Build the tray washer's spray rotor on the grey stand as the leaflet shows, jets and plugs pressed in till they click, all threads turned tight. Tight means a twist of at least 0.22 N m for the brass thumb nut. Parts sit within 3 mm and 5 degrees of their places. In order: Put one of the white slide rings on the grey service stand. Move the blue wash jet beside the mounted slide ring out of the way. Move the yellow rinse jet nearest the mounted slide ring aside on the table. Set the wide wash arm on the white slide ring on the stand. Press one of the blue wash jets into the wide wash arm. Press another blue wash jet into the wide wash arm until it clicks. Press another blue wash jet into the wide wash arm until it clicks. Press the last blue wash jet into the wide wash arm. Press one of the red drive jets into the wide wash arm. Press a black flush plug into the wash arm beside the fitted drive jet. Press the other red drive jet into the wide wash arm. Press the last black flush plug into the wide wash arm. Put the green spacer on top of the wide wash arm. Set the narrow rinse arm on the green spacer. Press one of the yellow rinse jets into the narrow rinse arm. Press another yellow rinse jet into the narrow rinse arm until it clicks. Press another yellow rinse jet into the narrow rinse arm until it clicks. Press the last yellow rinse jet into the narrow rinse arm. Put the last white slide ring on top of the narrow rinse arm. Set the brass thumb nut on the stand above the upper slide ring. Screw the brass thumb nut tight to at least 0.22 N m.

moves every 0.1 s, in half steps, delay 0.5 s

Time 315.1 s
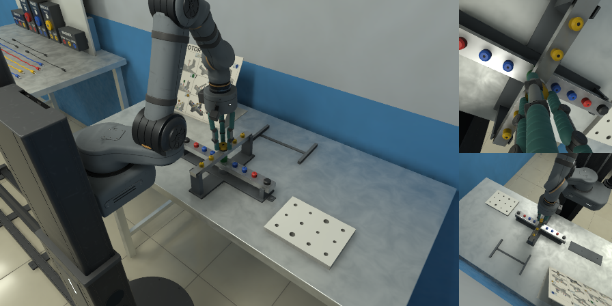C537 R490663475503600498594498535031e467546443

R497500500503608497500
R497500500503608497500
R497500500503608497500
R498500501505608496500
R498500501505606496500
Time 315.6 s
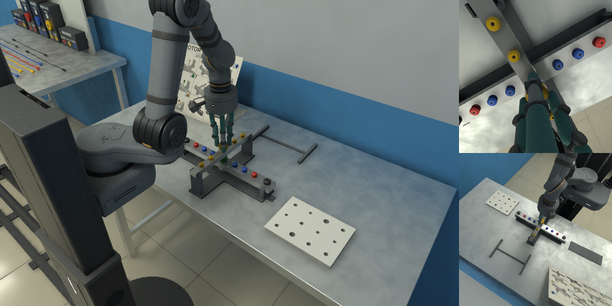C537 R490663475502600498585497447031e467546444

R498500501503606497500
R498500501503608497500
R498500501503608497500e499500496
R498500501505608496500
R500500503505608496500
